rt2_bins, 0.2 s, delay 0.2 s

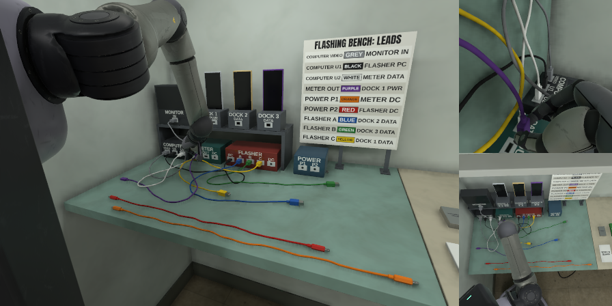R 571 -277 58, 57 -39 -73, 56 83 -1, 4, tips 13 29 105, 13 53 105, 6 38 52, -8 36 47. Base. Camera -330 -268 362, 94 -13 -33, -16 -99 -5

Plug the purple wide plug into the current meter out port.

0 136 122 125 129 128 128 255 128 128 128 128 128 128 128 128 128 128 128 128 128 128 128
